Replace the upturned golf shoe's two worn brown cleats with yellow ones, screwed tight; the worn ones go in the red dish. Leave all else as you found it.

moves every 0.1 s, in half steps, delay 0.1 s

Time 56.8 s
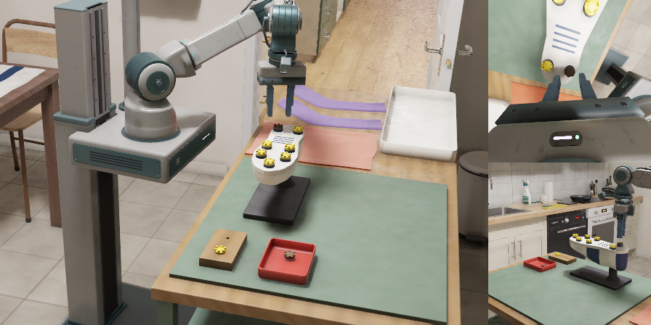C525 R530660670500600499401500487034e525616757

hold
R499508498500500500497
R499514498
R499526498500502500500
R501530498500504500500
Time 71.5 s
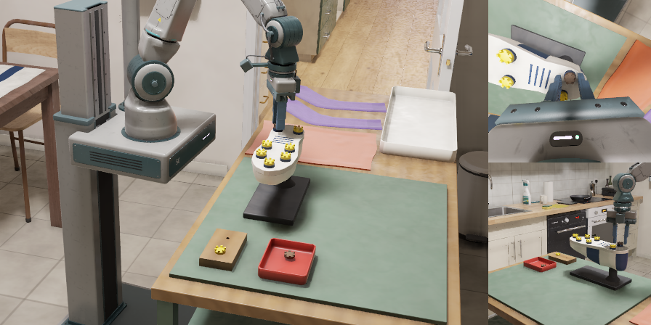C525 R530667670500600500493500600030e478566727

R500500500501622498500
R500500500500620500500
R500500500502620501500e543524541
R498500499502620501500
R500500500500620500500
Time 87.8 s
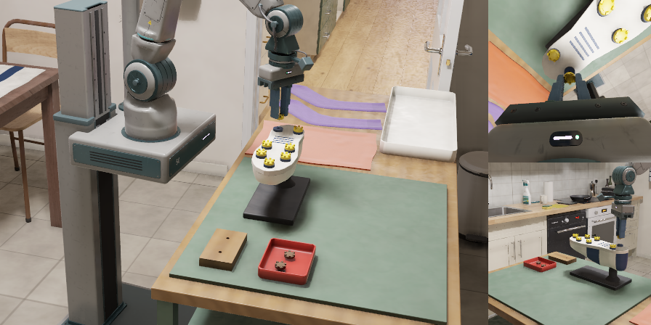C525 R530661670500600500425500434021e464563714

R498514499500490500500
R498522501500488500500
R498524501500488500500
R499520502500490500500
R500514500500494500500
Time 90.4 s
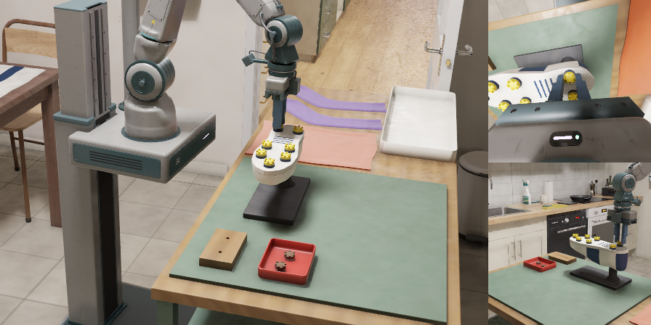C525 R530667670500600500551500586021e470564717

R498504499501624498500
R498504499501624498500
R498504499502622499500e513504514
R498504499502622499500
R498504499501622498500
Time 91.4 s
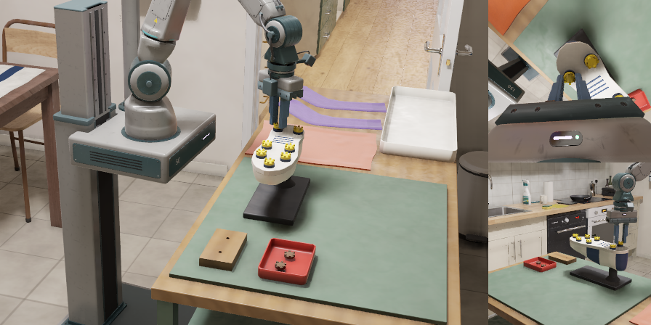C525 R530667670500600500558500419021e473565722

R498504501500622500500
R498504501500622500500
R498504501500618500500
R498504501500598500500e522508525
R498504501500572500500e529510531
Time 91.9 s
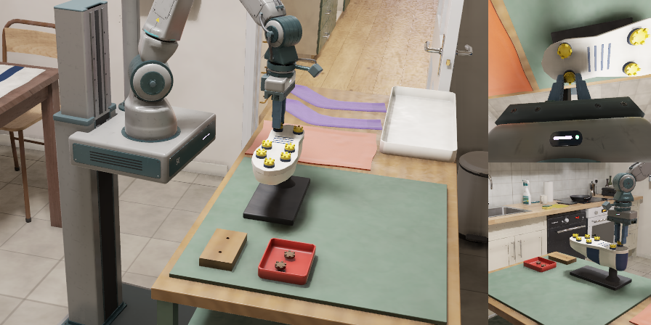C525 R530667670500600500459500409021e475565725

R498504501500540500500
hold
hold
hold
R498504501502500501510
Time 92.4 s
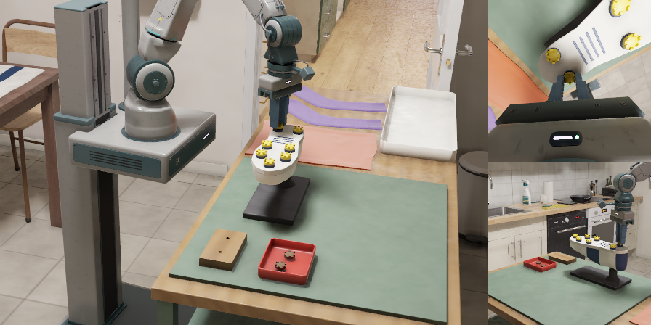C525 R530667670500600499432500427021e479567729

R498504501502500501509
R500502500
hold
R500500500500484500500e505504505
R500500500500458500500e505502505
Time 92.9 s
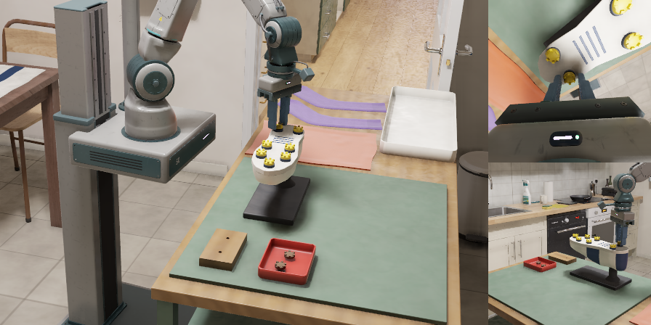C525 R530667670500600500432500427031e479567729

R500500500500426500500
R500500500500400500500
R499500498500386500500
R500498500500380500500
R502498501500378500500
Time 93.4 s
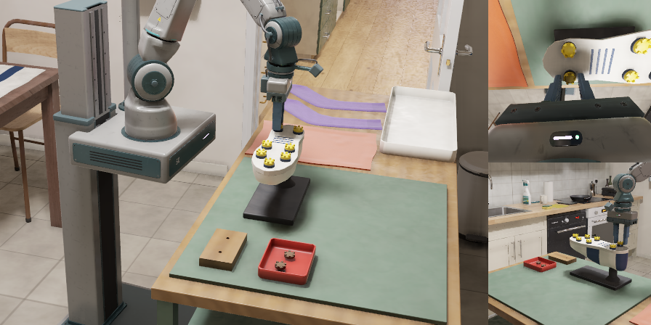C525 R530667670500600500491500400030e477566727

R500500500500378500500
R500500500500380500500
R500500500500380500500
R500500500498380499500
R501500498500380500500
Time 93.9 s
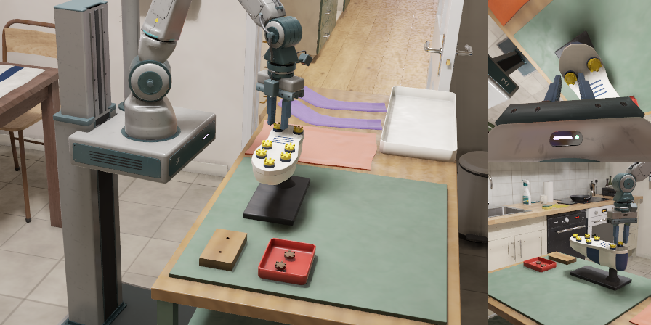C525 R530667671500600500582500443030e473565722

R500500500499380502500
R500500500499380502500
R500500500500380500500
R500498500500380500500
R500500500500378500500
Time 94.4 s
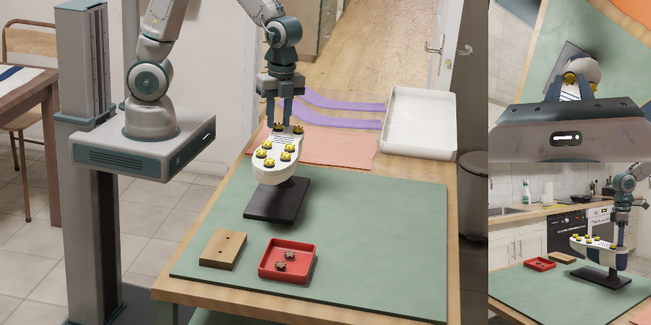C525 R530667670500600500586500551030e470564718

R500500500500378500500
R500500500499380502500
R500500500499380502500
R502500501500380500500
R500500500500380500500
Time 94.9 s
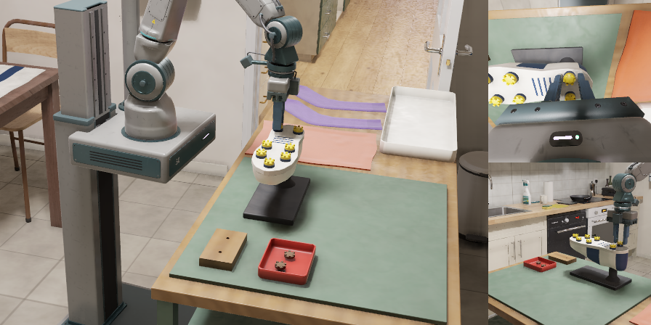C525 R530667670500600500499500600030e469564716

R498498499500378500500
R500500500500378500500
R500500500500380500500
R501500498500380500500
R500500500498380499500
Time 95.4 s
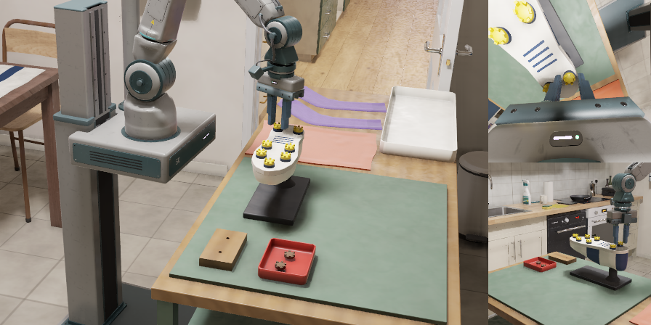C525 R530667670500600500418500558030e468564715

R500500500498380499500
R500500500499380502500
R501500498499378502500
R500500500500392500500
R500500500500416500500
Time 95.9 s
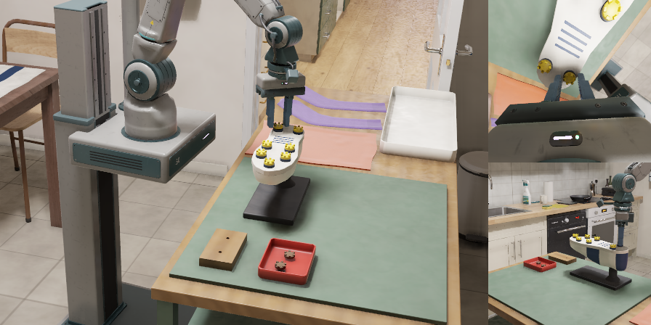C525 R530667670500600500414500449030e467564713

R500498500500448500500
R502500501500476500500
R500500500
hold
R500500500500502500470
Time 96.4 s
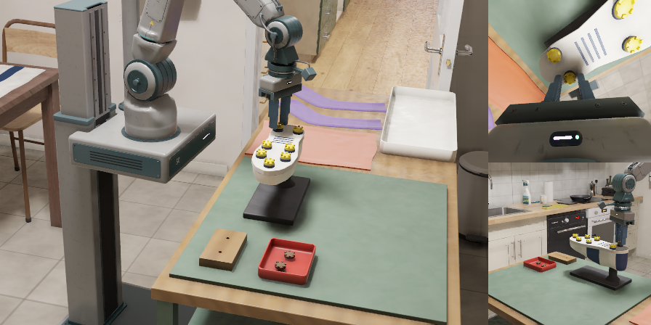C525 R530667670500600500434500424030e467564713

hold
R500500500500500500500
hold
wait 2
R500500500500522500500
R500500500500548500500
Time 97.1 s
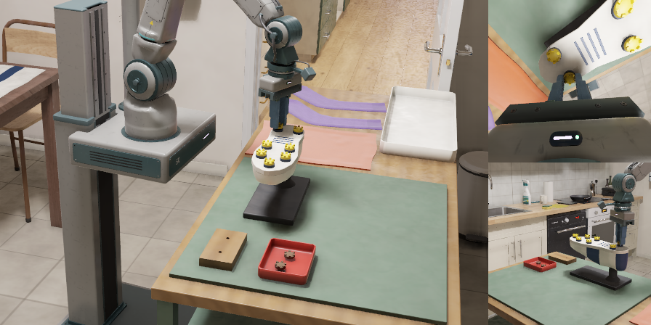C525 R530667670500600500434500425021e467564713

R500500500500582500500
R500500500500604500500
R500500500500618500500
R500500500501620498500
R500500500501622498500
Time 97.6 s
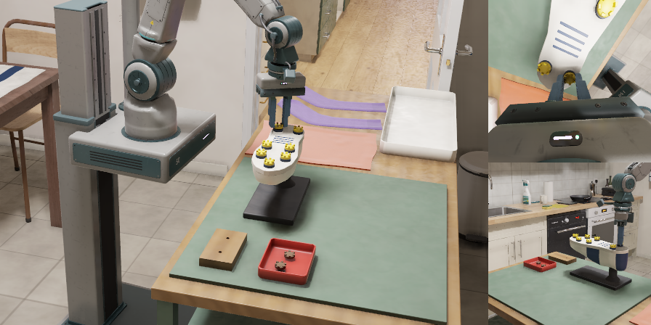C525 R530667670500600500401500486021e467564713

R500500500501620498500
R500500500501620498500
R500500500501620498500
R500500500500622500500
R500500500500622500500
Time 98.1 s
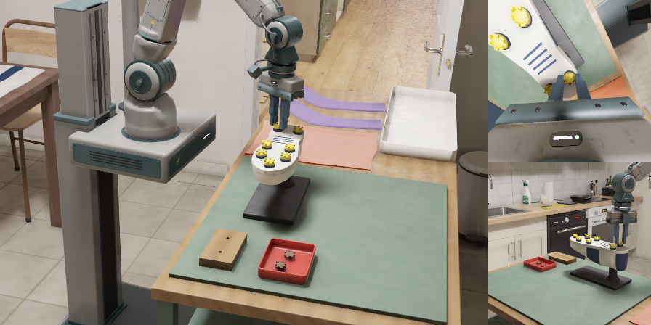C525 R530667670500600500446500584021e468564715

R498500499500622500500
R498500499500620500500
R498500499500620500500
R500500500500620500500
R500500500500622500500
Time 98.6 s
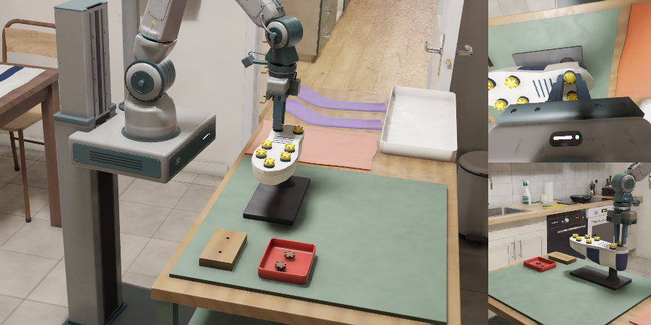C525 R530667670500600500547500589021e470564716

R499500502499622498500
R499500502499620498500
R499500502500620500500
R499500502502620499500
R499500502501620498500
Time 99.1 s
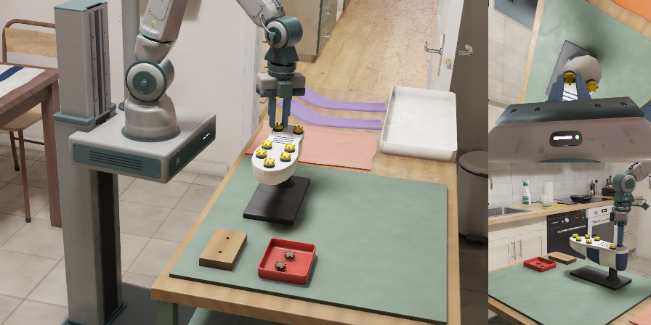C525 R530667670500600500599500514021e470564718

R500500500501620498500
R500500500501622498500
R500500500501622498500
R500500500501620498500e510504517
R500500500500620500500
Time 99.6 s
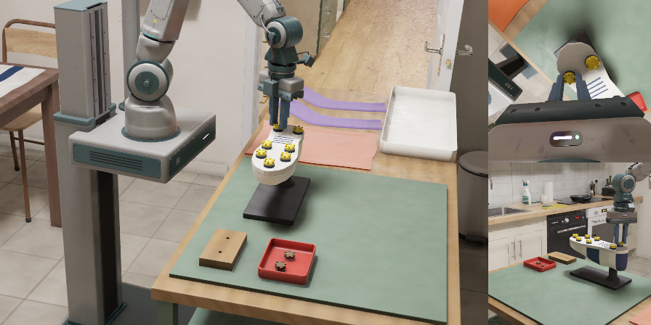C525 R530667670500600500562500421021e472564720

R500500500500620500500
R500500500500622500500
R500500500500618500500
R500500500500596500500
R500500500500568500510
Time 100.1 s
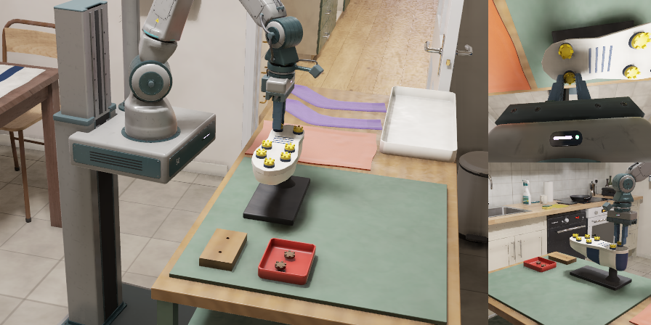C525 R530667670500600500463500407021e475565724

R500500500500536500509
hold
R498500499500502500500
hold
R500500500
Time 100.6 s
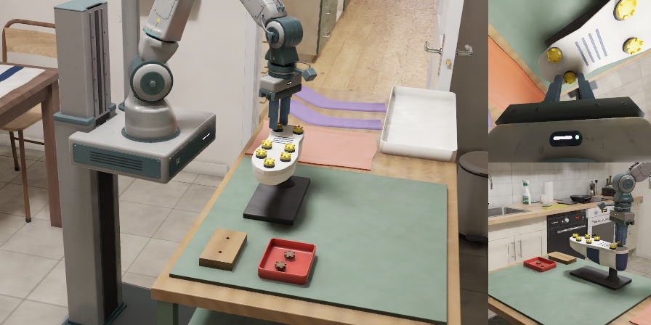C525 R530667670500600500436500423030e476566725

hold
hold
hold
R500500500500454500500
R500500500500406500500
R500500500500380500500
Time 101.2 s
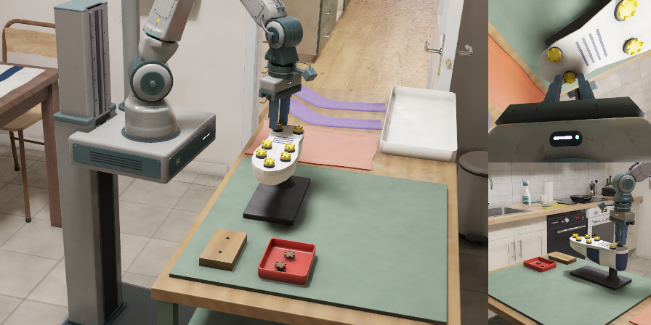C525 R530667670500600500452500412030e475565724

R498500499500380500500
R500500500500380500500
R500500500500380500500
R500498500500380500500
R500498500500378500500
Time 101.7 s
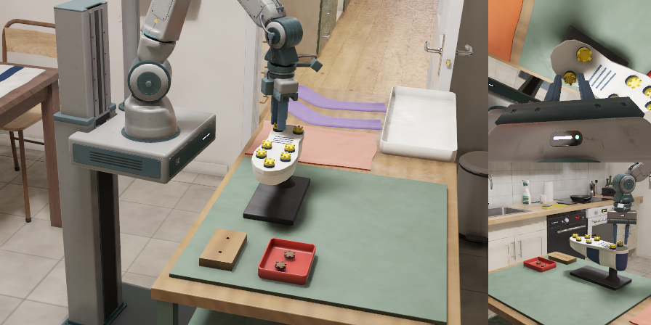C525 R530667670500600500552500414030e472565720

R500500500500378500500
R500500500500380500500
R500500500499380502500
R500500500499380502500
R500500500500380500500
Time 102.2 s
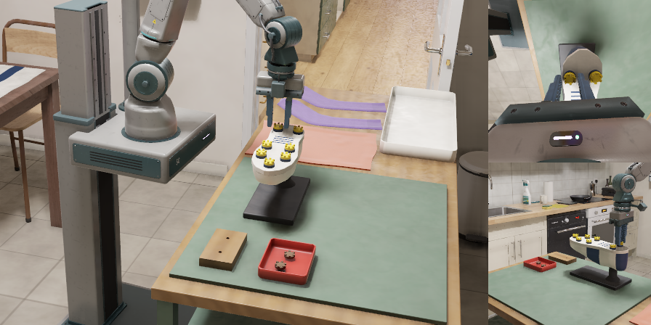C525 R530667670500600500600500502030e470564718

R500500500500380500500
R498500499500378500500
R500500500499382502500
R500500500499402502500
R500500500500428500500
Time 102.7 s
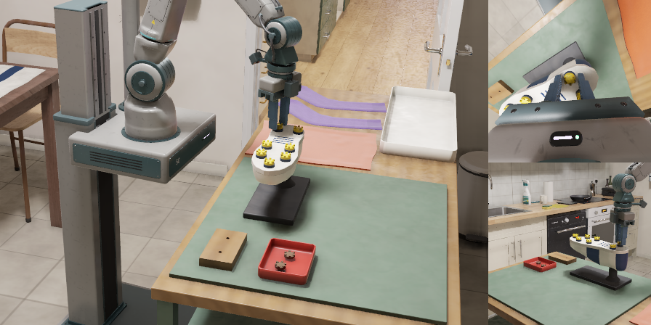C525 R530667670500600500557500582030e469564716

R500500500500462500500
R500500500500486500500
hold
R500500500500500500470
hold
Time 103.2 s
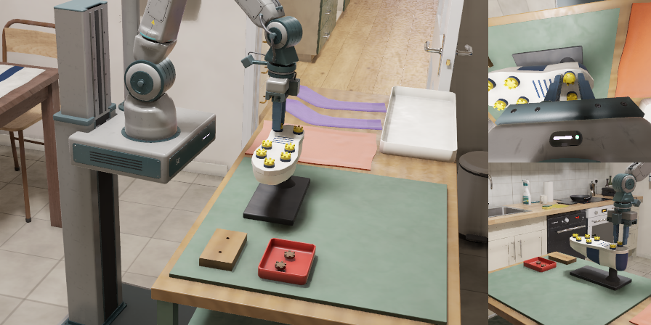C525 R530667670500600500527500596030e469564716

hold
hold
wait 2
R500500500500544500500
R500500500500588500500
R500500500500614500500
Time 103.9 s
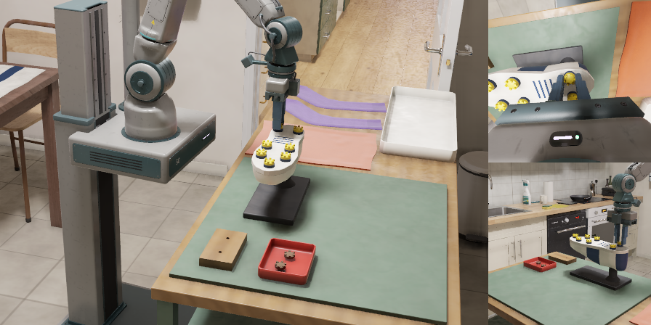C525 R530667670500600500545500589021e469564716

R500500500501618498500
R500500500501620498500
R500500500501620498500
R500500500501620498500
R500500500501622498500e511500513
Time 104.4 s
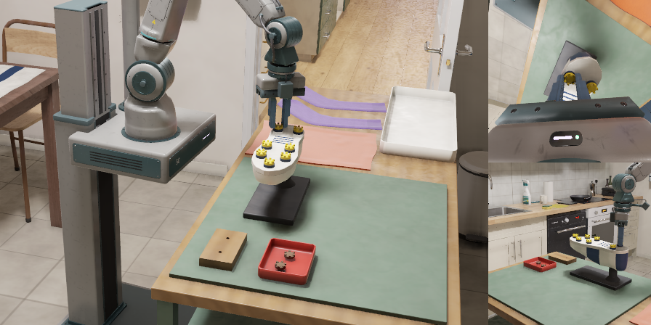C525 R530667670500600500600500509021e470564718

R500500500501622498500
R498500499500620500500
R498500499501620498500
R498500499501622498500
R498500499500622500500
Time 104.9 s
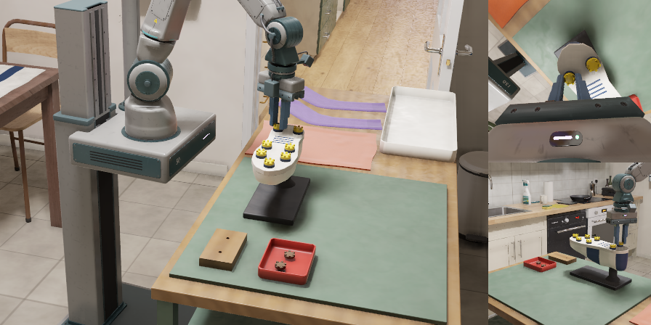C525 R530667670500600500565500424021e472564720

R498500499500620500500
R498500501500620500500
R498500501500616500500
R498500501500596500500
R498500501500570500510
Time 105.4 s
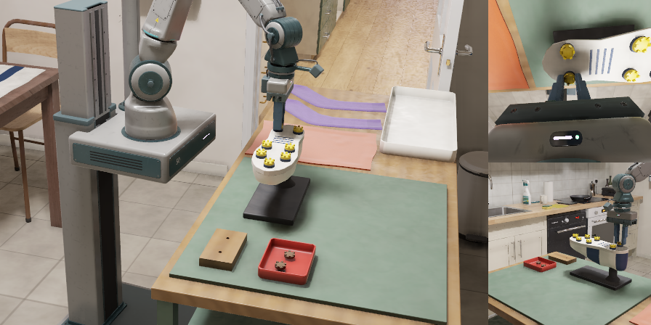C525 R530667670500600500468500405021e474565723

R498500501500536500509
R500500500500514500500
hold
hold
hold
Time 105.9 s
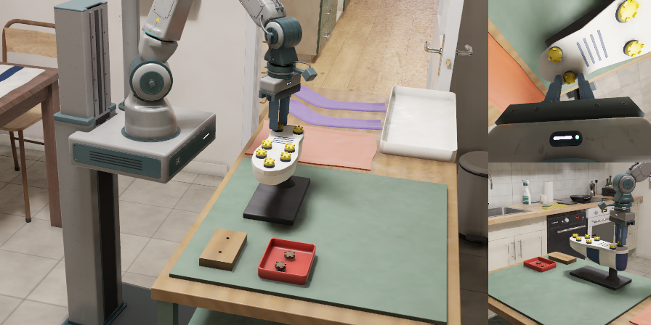C525 R530668670500600500439500421030e475565724

R500500500499452502500
R500500500499406502500
R500498500500380500500
R500498500500380500500
R498500499500380500500
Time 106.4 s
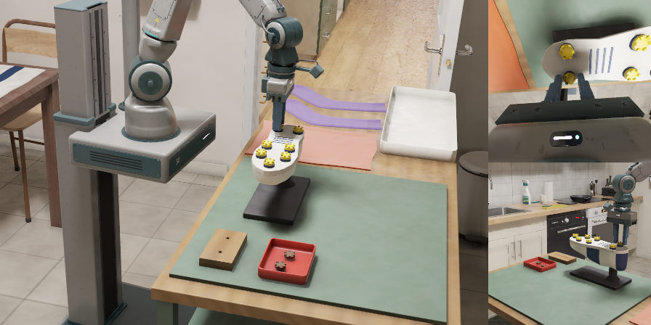C525 R530667670500600500486500401030e474565722

R500500500500380500500
R500500500500378500500
R500500500500378500500
R500500500499380502500
R500500500499380502500
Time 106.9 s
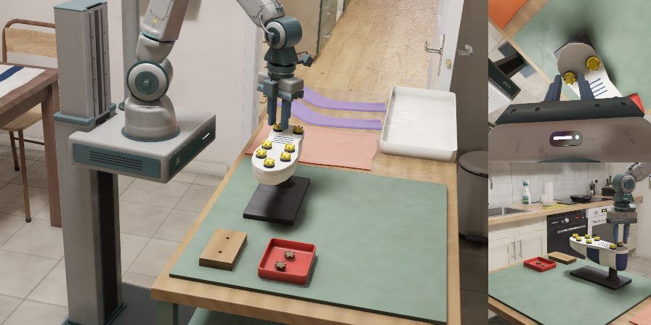C525 R530667670500600500579500438030e471564719

R500500500500380500500
R500500500500380500500
R500500500500380500500
R500500500499378502500
R500500500499378502500
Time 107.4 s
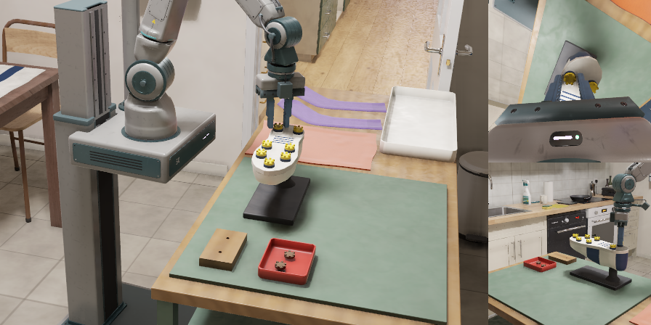C525 R530667670500600500593500537030e470564717

R500498500500382500500
R500498500500398500500
R498500499500420500500
R500500500500454500500
R500500500500482500500
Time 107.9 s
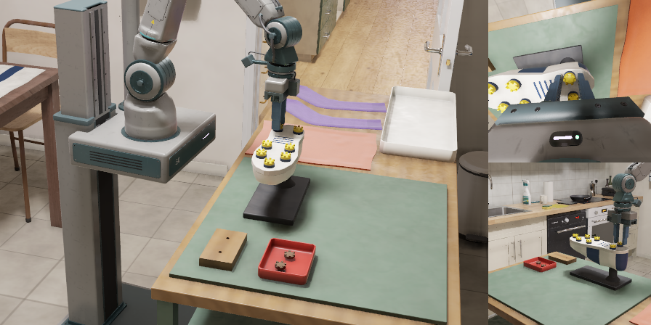C525 R530667670500600500527500596030e468564715

hold
R500500500500500500470
hold
hold
hold
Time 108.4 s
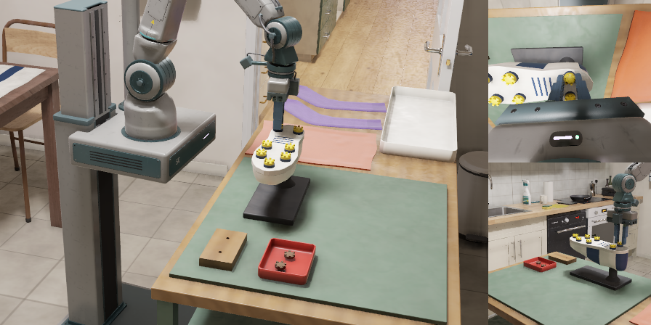C525 R530667670500600500519500598021e468564715

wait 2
R500500500500544500500
R500500500500588500500
R500500500500614500500
R500500500500618500500
R500500500500620500500e509502513
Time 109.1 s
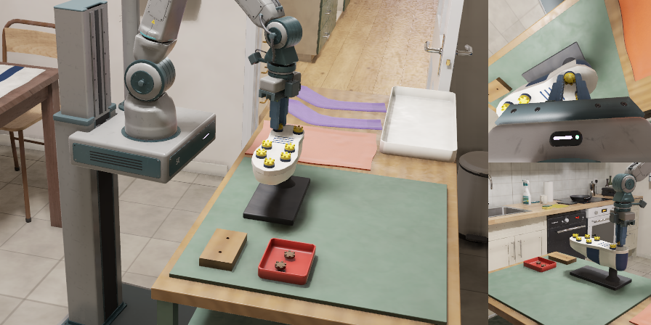C525 R530667670500600500570500572021e469564716

R500500500501622498500
R500500500501622498500
R500500500501620498500
R498500499501620498500
R498500499501620498500
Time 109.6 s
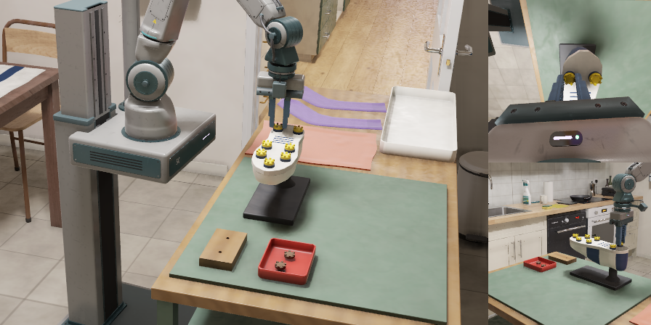C525 R530667670500600500594500465021e471564719

R498500499501622498500
R498500499500622500500
R498500499500620500500
R498500499500620500500
R498500499500620500500
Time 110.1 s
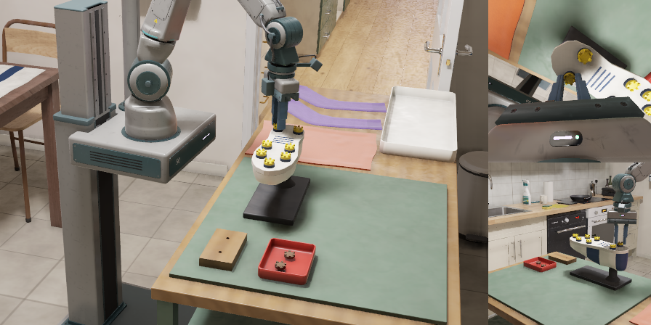C525 R530667670500600500527500404021e472565720

R498500501500618500500e514504518
R498500501500598500500
R500500500498572499510
R500500500500538500509
hold
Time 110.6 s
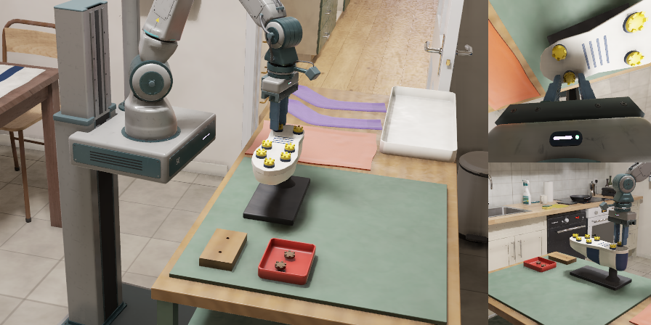C525 R530667670500600500449500414032e475565724

R500500500500502500500
hold
hold
R500482500500484500500
R498462501500464500520
R478436511500446500500
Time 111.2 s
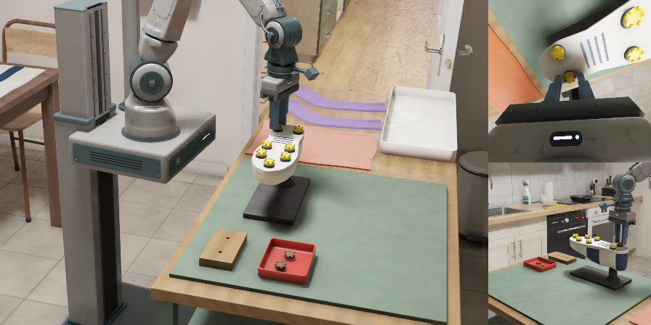C525 R530667670500600500449500414030e474565724

R456424525500436500535
R433430542500430500500
R415448552500430500500
R410462556502430501500
R411468554501432502500
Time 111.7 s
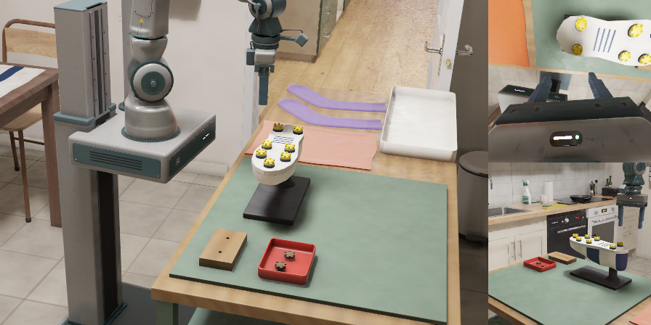C525 R518651678500600500501500400070e446560719

R428476545499440502500
R452484532499452502500e419520470
R477492516501472502500
R492498506
hold
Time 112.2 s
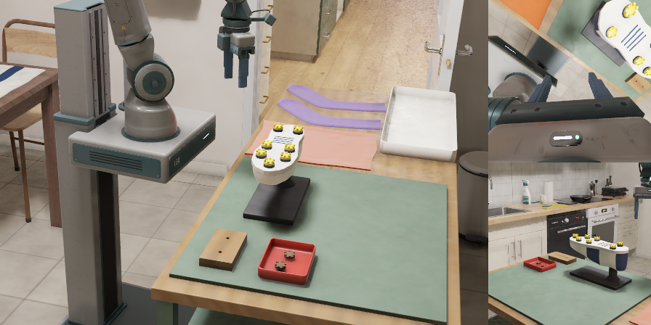C525 R502645687500600500546500411070e420565711

R499500502500500500500
hold
hold
hold
hold
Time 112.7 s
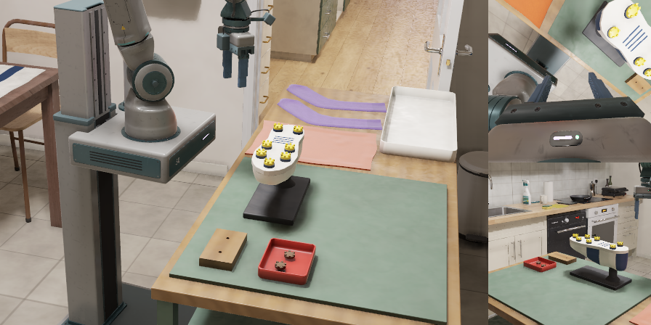C525 R502645687500600500546500411070e420565711

hold
hold
hold
hold
hold
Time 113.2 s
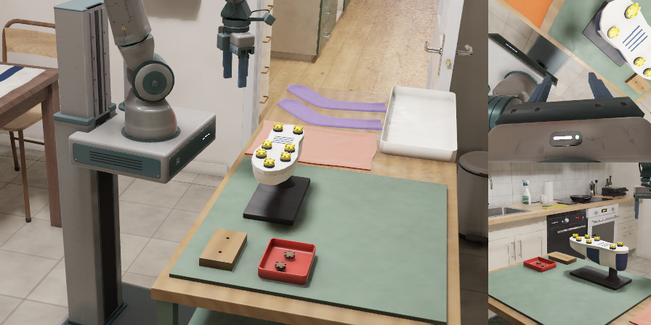C525 R502645687500600500546500411070e420565711

hold
hold
hold
hold
hold
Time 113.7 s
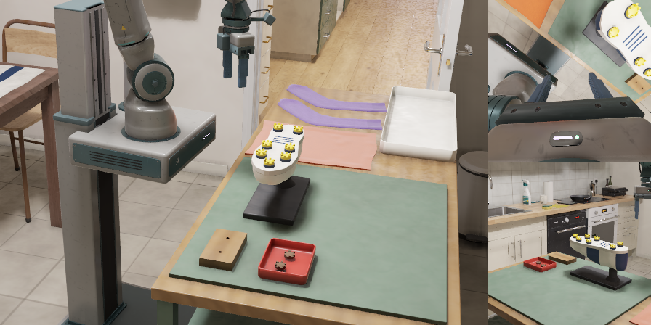C525 R502645687500600500546500411070e420565711

done
